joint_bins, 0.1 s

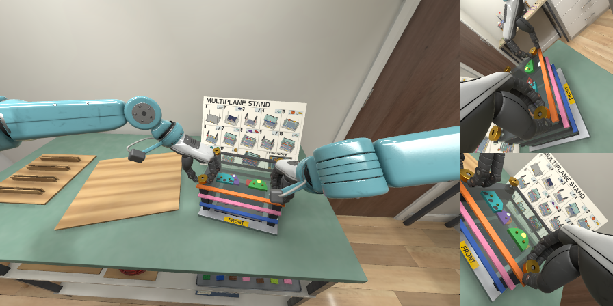R joints 120 39 -106 136 61 -77 96, 430 -106 166, 0 0 -100, 99 13 0, 21, tips 15 28 124, 25 63 125, 7 65 125. L joints 114 45 -105 106 117 -50 -32, 470 106 166, 0 0 -100, -13 99 0, 21, tips 18 -29 124, 24 -64 125, 6 -64 124. Torso joints 262. Base. Head 4 39. Camera 170 6 508, 77 6 -63, 7 -100 0

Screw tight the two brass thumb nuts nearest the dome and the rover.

128 116 129 123 137 111 158 15 129 128 128 128 128 128 128 128 128 121 121 136 113 140 107 94 16 128 128 128 128 128 128 128 128 128 128 128 128 128 128 128
